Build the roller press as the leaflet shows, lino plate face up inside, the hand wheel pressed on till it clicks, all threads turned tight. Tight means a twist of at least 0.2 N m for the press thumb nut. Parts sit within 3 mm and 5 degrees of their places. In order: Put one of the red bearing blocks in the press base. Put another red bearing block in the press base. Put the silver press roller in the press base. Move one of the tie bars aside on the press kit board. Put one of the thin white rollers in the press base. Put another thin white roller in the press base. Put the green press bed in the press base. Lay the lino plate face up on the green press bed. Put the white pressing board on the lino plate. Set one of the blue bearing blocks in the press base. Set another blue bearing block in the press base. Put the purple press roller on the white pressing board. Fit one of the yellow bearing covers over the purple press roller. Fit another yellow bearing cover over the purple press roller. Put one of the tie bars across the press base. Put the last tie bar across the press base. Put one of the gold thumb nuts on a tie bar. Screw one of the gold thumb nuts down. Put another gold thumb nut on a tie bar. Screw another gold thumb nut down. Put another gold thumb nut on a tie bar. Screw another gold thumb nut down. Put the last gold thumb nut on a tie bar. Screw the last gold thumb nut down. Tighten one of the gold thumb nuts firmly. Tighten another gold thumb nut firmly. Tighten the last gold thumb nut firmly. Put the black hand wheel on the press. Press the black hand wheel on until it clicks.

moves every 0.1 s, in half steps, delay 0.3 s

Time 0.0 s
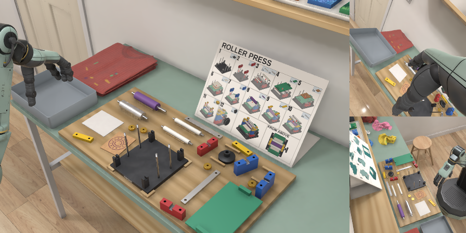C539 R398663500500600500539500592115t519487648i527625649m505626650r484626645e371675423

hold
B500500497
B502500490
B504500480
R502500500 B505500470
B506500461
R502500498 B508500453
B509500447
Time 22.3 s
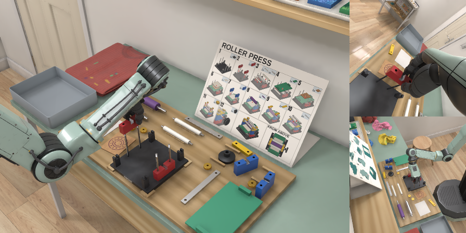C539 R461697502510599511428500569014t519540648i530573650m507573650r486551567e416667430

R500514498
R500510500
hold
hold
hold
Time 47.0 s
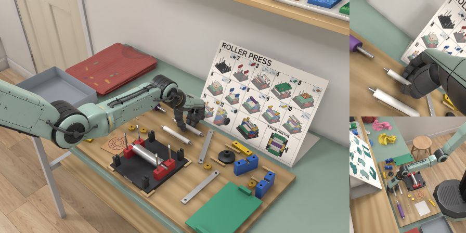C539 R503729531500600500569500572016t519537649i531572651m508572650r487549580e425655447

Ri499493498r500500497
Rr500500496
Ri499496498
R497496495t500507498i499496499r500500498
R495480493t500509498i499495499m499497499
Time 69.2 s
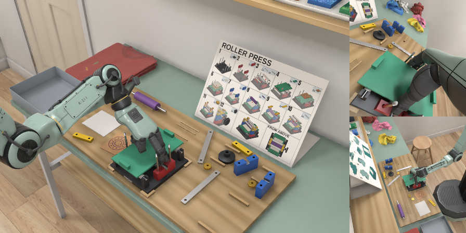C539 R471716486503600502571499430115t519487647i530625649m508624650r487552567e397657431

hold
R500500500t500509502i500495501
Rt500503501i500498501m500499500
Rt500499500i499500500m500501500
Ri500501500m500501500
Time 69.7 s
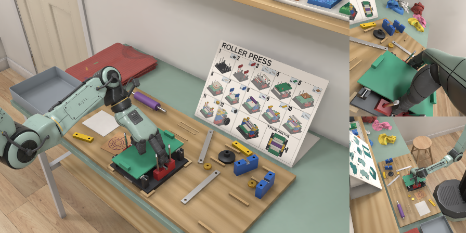C539 R470717486503600501571499430115t520488648i531625649m508624650r487552567e397657431

Rt500501500
Rt500501500
R500498498
R500492498
R500484500
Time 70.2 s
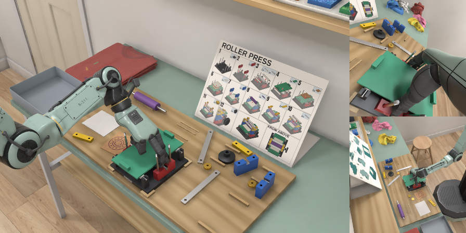C539 R470717486503600501571499430115t520485647i530626649m508625650r487552567e397657431

R500480500
R500478500t500499500
R500476500r500498504
R500476500t500501500m500501500r500497507
R500484500r500497509
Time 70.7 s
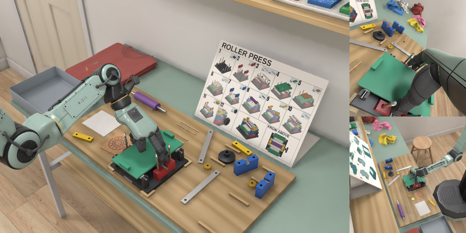C539 R471714486503600502571499430115t520486647i530626649m508625650r487552567e397657431

Rt500502501r500499507
Rr500500505
Rr500500503
R500496500
R500480500
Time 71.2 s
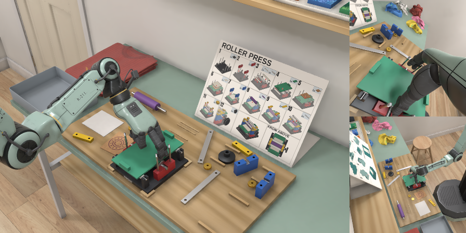C539 R471710486503600502571499430115t520486647i530626649m508625650r487548577e397657431

R500462500
R500454500
R500458500
R500476500
hold
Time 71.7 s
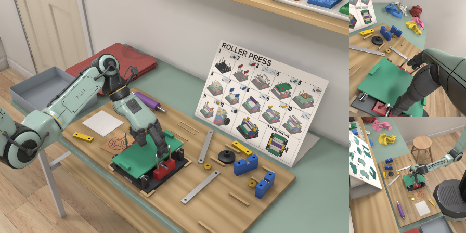C539 R471705486503600502571499430115t520487647i530626649m508625650r487548579e397657431

hold
R500476502t500504501i500496501m500499500
R497454503500494500500t500507502i500492501m500495500
R487448512500478500500t500510501i500490500m500492499
R477458520498460500500t500511501i500490500m500490500
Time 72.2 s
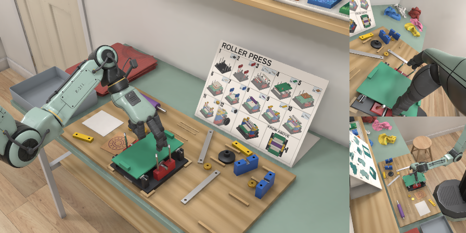C539 R470700486503600502571499430115t520487647i530626649m508625650r487548579e398656432

R470482526498450500500t500509500i500491500m500489500
R468508528498448500500t500507500i500495500m500495500
R469518530500446500500i500496500m500495500
R469520530500446500500t499501498m500496500
R469520528500446500500t500499500i500497500m500495500
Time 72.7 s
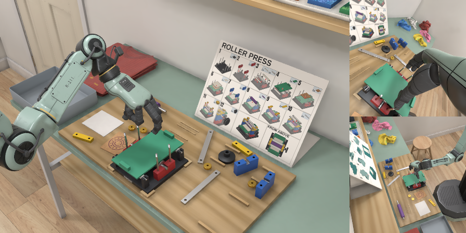C539 R466689490503600501587498450093t520500651i530611650m508614650r487548579e394658429

R469522528500446500500t500512500i500492500m500490499r500500497
R467520530502446500500t500500499i501500500m500499500r500500501
R467520530502446500500t500510500i500497500m500497500r500500499
R469520530500446500500t500495500i500505500m500505501r500500502
R469520530500446500500i500503500m500503500
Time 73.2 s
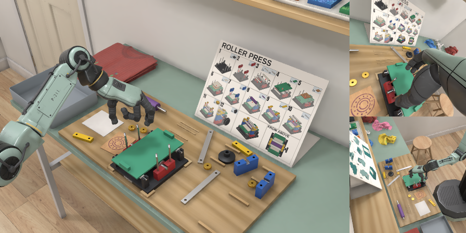C539 R458694498502600501600498500080t520506649i530604650m508605650r487548579e388661420

R469520528502446500500
R469522528502446500500
R469528528500446500500
R469538528500448502500
R477564524502458502500
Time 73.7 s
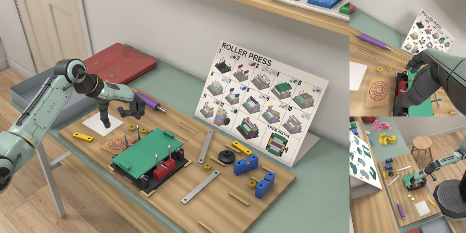C539 R448700507502600501584498554082t520505649i531607650m508607650r487548580e384662412

R485586515502472500500
R493580505502488500500
R498558500
R500532498
hold
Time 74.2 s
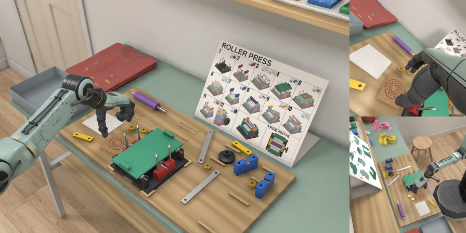C539 R442714513502600501559499581083t520505649i531607650m508607650r487548580e384662412

R500500500500500500500
hold
R500502500
R500514500
R500526498
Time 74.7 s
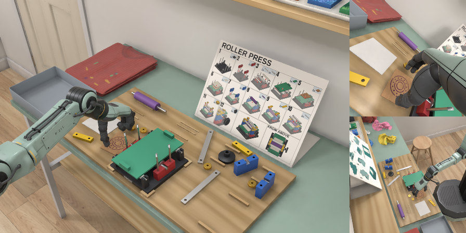C539 R442722513501600501558498581083t520505649i531607650m508607650r487548580e384662411

R500526500
R500522500
R500518500
R500514500
R500506500
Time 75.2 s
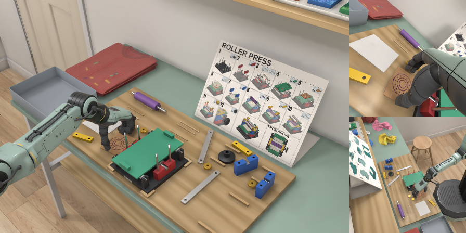C539 R442726513501600501558498581083t520505649i531607650m508607650r487548580e384662411

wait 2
Rt500501500i500499500m500498500
Rt500505500i500496500m500495500
Rt500508500
Rt500504500i500496500m500495500
Rt500504500i500496500m501500500
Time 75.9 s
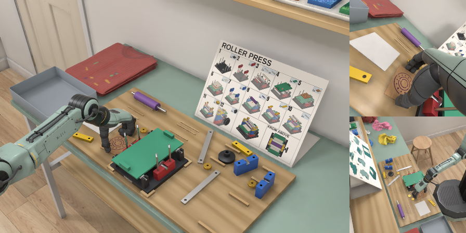C539 R442728513501600501558499581082t519505649i531606650m508606650r487548580e384662412

Rt500504500i500496500
Ri500496500
Rt501500500i500500499
Rt500504500i500498500m499498500r500500499
Rt500508500i500496500m499496500r500500497
Rt500510500i500495500m499495499r500500496
Rr500500496
Rr500500497
Rt501510500m500495500r500500497
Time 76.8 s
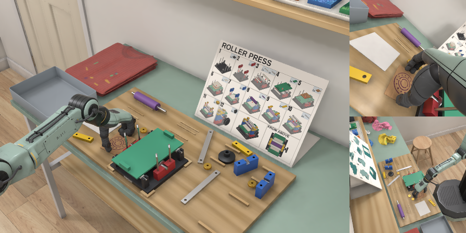C539 R442728513501600501558498581076t519508649i531601650m508605650r487548579e384662412

Rr500500497
R498502498
R498488498r500501497
R500468500
R500442500r500501497
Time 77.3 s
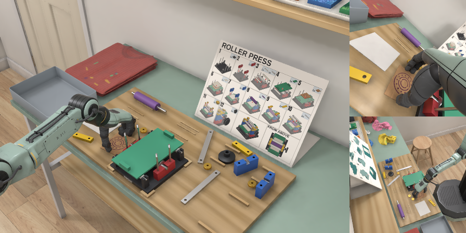C539 R442728513501600501558498581076t519508649i531601650m508605650r487548573e384662412

R500422500
R502410498r500501498
R508404493
R525410479500504502500
R543422462500506502500r500501499
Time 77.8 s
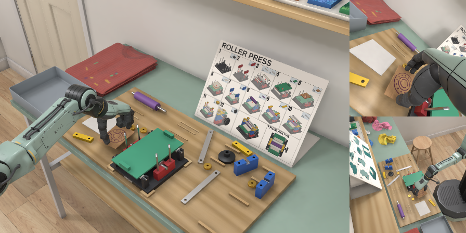C539 R442717513502600502558498581076t519508649i531601650m508605650r487550569e384662411

R560444447498508500500
R570460439498510500500
R573470436498512500500
R573478436498512500500
R568504439498512500500
